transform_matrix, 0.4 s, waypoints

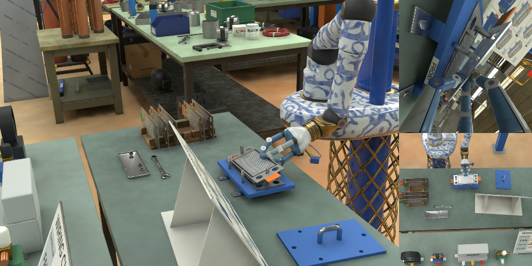R 424 274 75, 95 2 -32, 32 -2 95, 0, tips 0 -9 146, 5 5 145, -5 4 146. Base. Camera 1025 1493 703, -29 -88 -37, -94 33 -5
matrix: -0.007 0.320 0.947 0.424 1.000 -0.024 0.015 0.274 0.027 0.947 -0.320 0.075; gripper: 0.000; thumb: 0.000 -0.009 0.146; index: 0.005 0.005 0.145; middle: -0.005 0.004 0.146
base: 0.000 0.000 0.000

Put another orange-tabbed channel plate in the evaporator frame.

matrix: 0.000 0.530 0.848 0.424 0.999 -0.033 0.020 0.273 0.039 0.847 -0.530 0.060; gripper: 0.028; thumb: 0.000 0.015 0.130; index: -0.023 -0.013 0.120; middle: 0.022 -0.013 0.121
